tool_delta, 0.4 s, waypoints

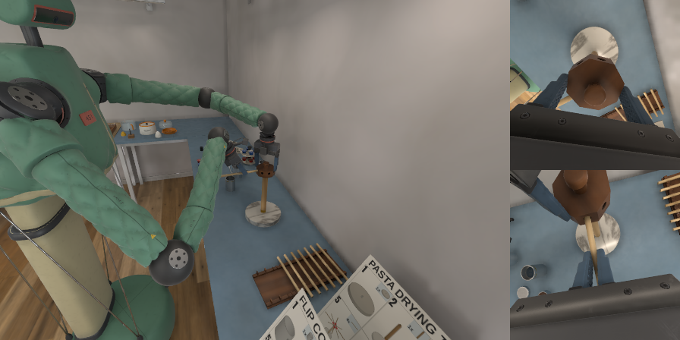R -36 507 919, 50 85 17, 33 0 -94, 9. L 66 495 956, 1 100 1, 91 0 -42, 83. Base. Camera 789, 1 48 88, 100 -3 0

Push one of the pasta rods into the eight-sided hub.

R513500511500504501491 L498499503500500500490 B500500500
